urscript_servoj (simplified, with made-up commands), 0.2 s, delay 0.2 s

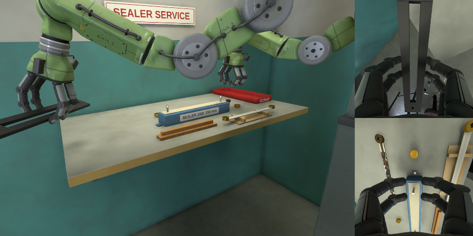R joints -20 -17 57 76 56 -144 -105, 459 -63 120, 9 2 -100, -100 -1 -9, 27, tips 18 -22 131, 18 22 130, -18 22 130, -18 -22 131. L joints 61 8 37 75 137 123 128, 340 668 151, 16 30 -94, -59 -73 -33, 46, tips 19 30 146, 18 -31 146, -18 -31 146, -18 30 146. Torso joints 808. Base. Camera -249 625 288, 83 -46 -32, -50 -87 -4
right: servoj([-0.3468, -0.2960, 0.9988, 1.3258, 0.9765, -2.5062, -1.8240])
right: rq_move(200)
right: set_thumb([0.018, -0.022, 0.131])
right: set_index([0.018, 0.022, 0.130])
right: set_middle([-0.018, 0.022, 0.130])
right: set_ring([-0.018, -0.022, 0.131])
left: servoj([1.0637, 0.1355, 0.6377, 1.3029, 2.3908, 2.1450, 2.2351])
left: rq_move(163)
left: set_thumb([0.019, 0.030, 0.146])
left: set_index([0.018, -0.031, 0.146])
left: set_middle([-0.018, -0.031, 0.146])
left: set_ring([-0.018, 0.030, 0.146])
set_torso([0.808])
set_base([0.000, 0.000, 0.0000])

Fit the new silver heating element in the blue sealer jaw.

right: servoj([-0.3770, -0.6995, 1.1484, 1.5143, 1.0262, -2.5563, -1.7501])
left: servoj([1.0628, 0.1397, 0.6291, 1.3123, 2.3870, 2.1506, 2.2318])
left: rq_move(192)
left: set_thumb([0.019, 0.007, 0.139])
left: set_index([0.018, 0.002, 0.135])
left: set_middle([-0.018, 0.002, 0.134])
left: set_ring([-0.018, -0.002, 0.135])
set_base([0.000, 0.000, -0.0001])
